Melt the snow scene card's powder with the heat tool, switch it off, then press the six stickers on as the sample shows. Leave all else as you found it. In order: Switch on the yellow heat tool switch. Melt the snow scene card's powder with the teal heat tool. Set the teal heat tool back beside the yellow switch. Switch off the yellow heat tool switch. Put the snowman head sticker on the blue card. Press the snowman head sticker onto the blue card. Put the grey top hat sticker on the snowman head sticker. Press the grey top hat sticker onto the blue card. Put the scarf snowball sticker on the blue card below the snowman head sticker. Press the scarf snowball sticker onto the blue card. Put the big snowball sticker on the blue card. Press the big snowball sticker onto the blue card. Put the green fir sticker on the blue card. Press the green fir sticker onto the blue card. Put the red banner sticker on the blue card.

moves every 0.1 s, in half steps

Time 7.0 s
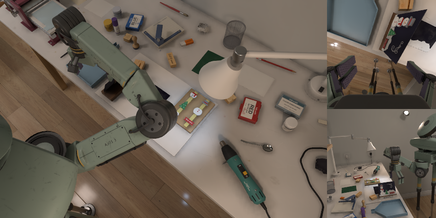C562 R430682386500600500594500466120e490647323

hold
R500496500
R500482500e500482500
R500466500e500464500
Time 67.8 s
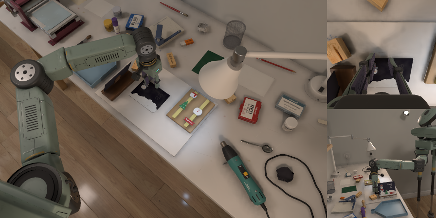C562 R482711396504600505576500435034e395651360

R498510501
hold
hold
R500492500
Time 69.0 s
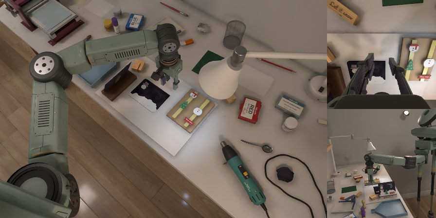C562 R502702388502600502576500434039e413646363

R585498463
R584498464498500501500
R578498466498500501500
R549500479
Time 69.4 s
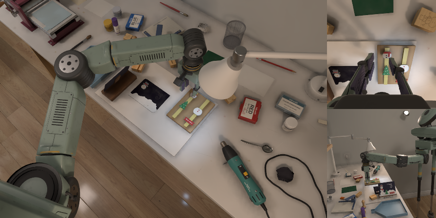C562 R520701380500600500575500434039e431645363

R518500494
hold
R500500500
hold
hold
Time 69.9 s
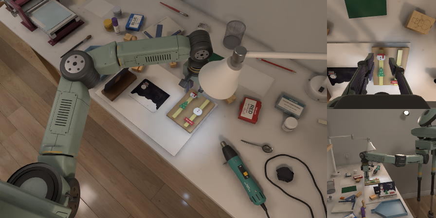C562 R522701379500600500575500434039e433646363

hold
hold
R500516500500498500500
R500530500500496500500
R498528501
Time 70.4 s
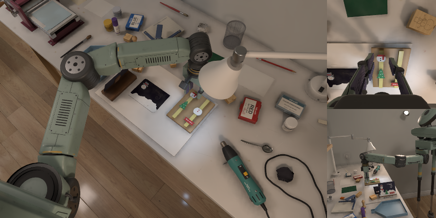C562 R522705379500600500576500435039e433647363

R498516501
R500510500
R502508499
hold
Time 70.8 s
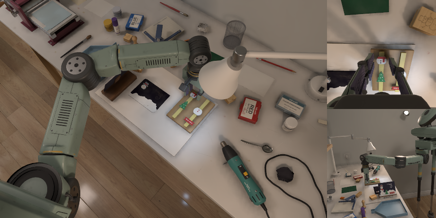C562 R522708379500600500576500435039e433648364

R500502500
R500500500500500500480
hold
R500500500
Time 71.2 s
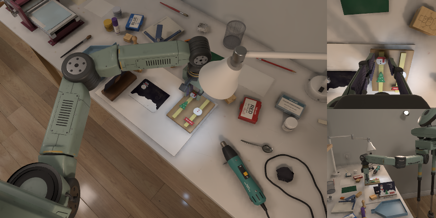C562 R522708379500600500576500435032e433649364

hold
hold
hold
hold
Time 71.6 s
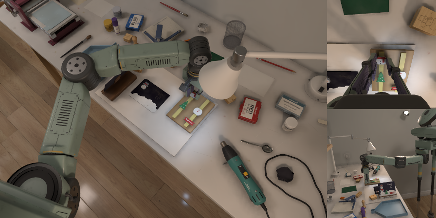C562 R522708379500600500576500435025e433649364

R500500500500500500490
hold
hold
hold
hold
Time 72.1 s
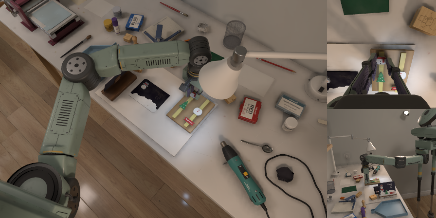C562 R522708379500600500576500435025e433649364

R500494500
R498486501
R488474502
R474466505
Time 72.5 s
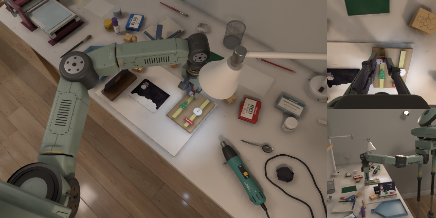C562 R521704379500600500576500435025e432647364

R445478511
R417496515500500500500
R404506517
R404504517500500500500
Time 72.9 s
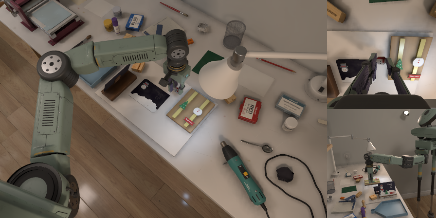C562 R503703382501600501576500435025e417646364

R404506517500500500500
R405508519500500500500
R402510519500502500500
R404510517
